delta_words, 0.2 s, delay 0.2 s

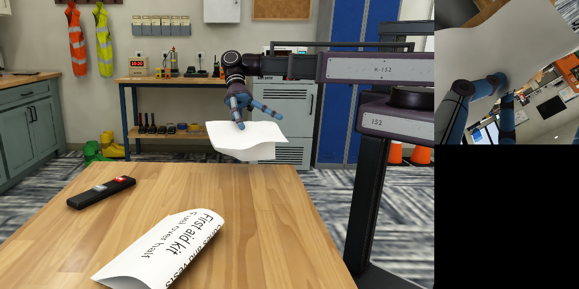R 80 248 931, 12 69 -72, 45 -68 -58, 72, tips 0 -9 147, 99 57 126, -8 6 148. Camera 1260, 0 31 95, 100 -1 0

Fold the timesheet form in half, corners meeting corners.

R up 37 tipaway 1 close 2t500501499i500500500m502499499
